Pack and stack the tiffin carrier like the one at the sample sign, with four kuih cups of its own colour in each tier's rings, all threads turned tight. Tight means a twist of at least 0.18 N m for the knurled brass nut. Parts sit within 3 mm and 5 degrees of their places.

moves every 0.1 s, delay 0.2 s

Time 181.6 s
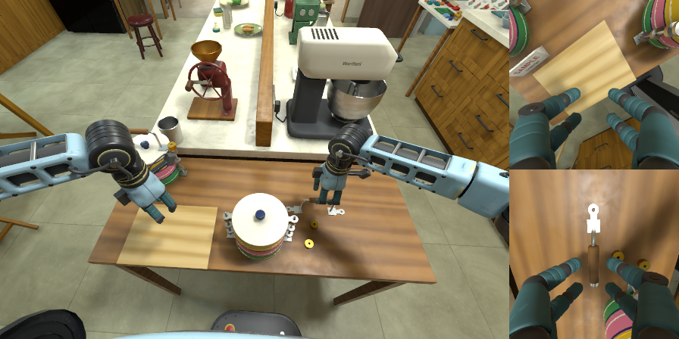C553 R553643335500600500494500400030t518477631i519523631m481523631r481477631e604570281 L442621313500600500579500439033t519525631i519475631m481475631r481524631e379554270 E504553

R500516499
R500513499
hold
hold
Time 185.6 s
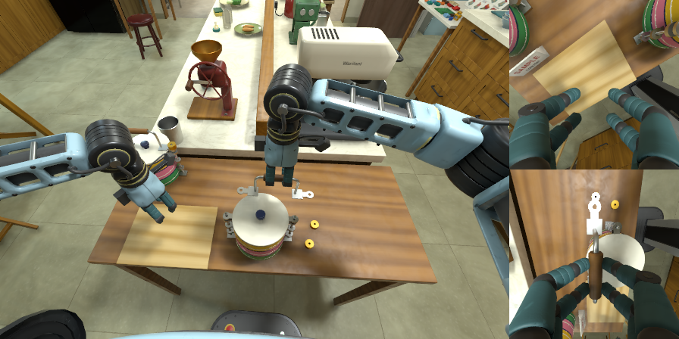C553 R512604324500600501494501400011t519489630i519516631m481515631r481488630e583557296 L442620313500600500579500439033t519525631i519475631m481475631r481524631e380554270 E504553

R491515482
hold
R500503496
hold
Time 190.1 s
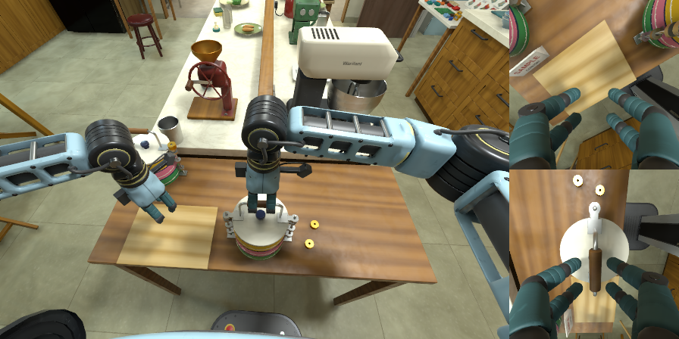C553 R505610314500600498495498400031t519477631i519523631m481523631r481477631e580560297 L442620313500600500579500439033t519525631i519475631m481475631r481524631e380554270 E504553

R553509489500500508500
R556523488501501508500
R553533488501501508500
R548538488501501508500
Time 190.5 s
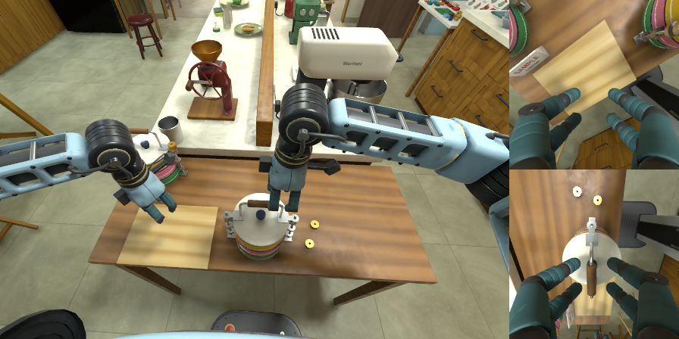C553 R517605311493600499495499400033t519475631i519524631m481524631r481476631e594559291 L442620313500600500579500439033t519525631i519475631m481475631r481524631e380554270 E504553

R541540489501500508500
R533540491501500507500e530506461
R523538494
R515534496
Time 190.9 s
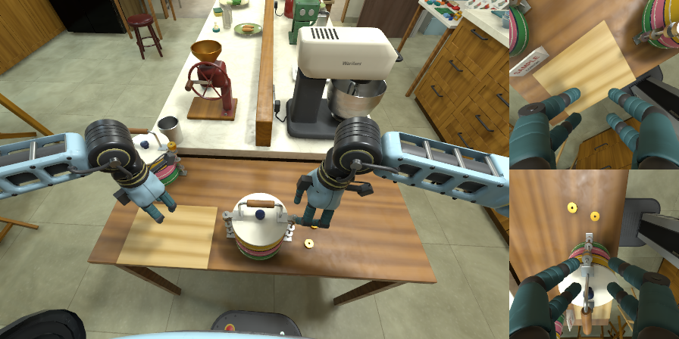C553 R532616308483599500494499400034t519475631i519525631m481525631r481475631e611564275 L441620313500600500579500439033t519525631i519475631m481475631r481524631e379554270 E504553

R508523497
hold
R501504499
hold
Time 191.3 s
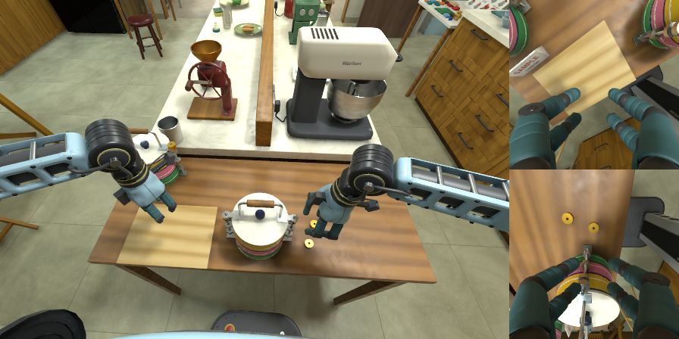C553 R538628307479598501495500400034t519475631i519525631m481525631r481475631e616566268 L441620314500600500579500439033t519525631i519475631m481475631r481524631e379554270 E504553

hold
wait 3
R499499499
hold
hold
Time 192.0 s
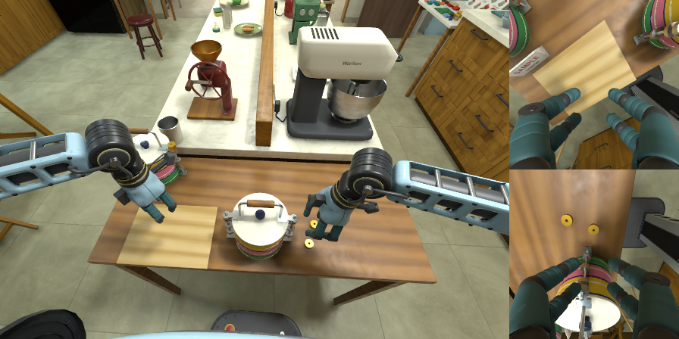C553 R539629307479598501495500400034t519475631i519525631m481525631r481475631e616566268 L441620313500600500579500439033t519525631i519475631m481475631r481524631e379554270 E504553

hold
R500510499
R500521499
R500530499
R500533499
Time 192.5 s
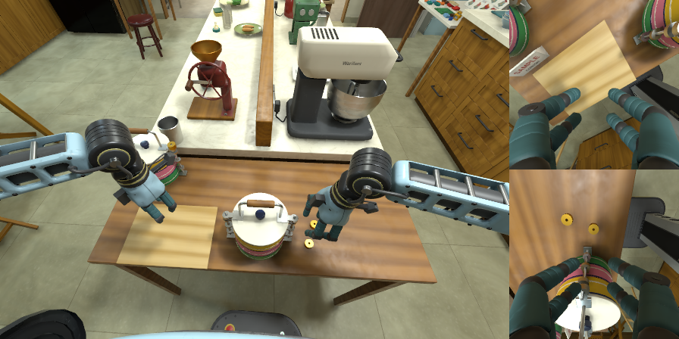C553 R538629307479598501495500400034t519475631i519525631m481525631r481475631e616567268 L442620313500600500579500439033t519525631i519475631m481475631r481524631e379554270 E504553

R501535499
R500535498
R500536498
R500536499
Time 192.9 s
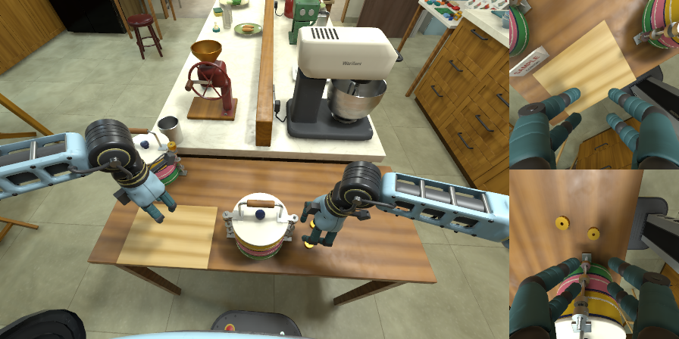C553 R538640307479598501494500400034t519475631i519525631m481525631r481475631e614571268 L441620313500600500579500439033t519525631i519475631m481475631r481524631e379554270 E504553

R501535499
R501534498
R501532499
R500529499
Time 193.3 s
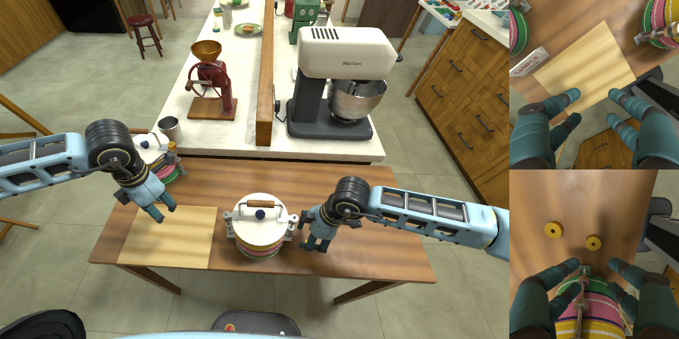C553 R538652307479598501495499400034t519475631i519525631m481525631r481475631e612576268 L442620313500600500579500439033t519525631i519475631m481475631r481524631e379554270 E504553

R500524498
R500519499
R500512499
hold
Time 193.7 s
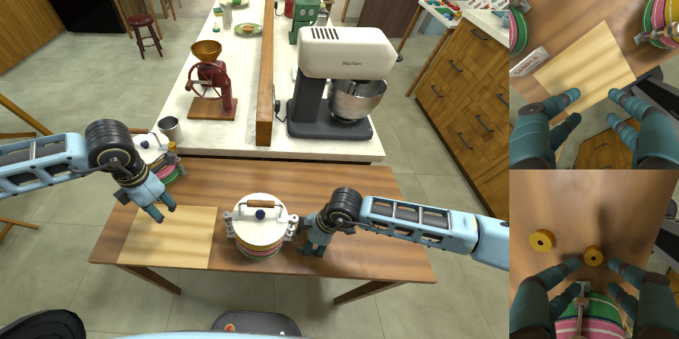C553 R538662307479598501495499400034t519475631i519525631m481525631r481475631e610580269 L441620313500600500579500439033t519525631i519475631m481475631r481524631e379554270 E504553

hold
Rt500506500i500494500m500495500r500505500
Rt500510500r500510500
Rt500505500i500494500m500495500r500504500
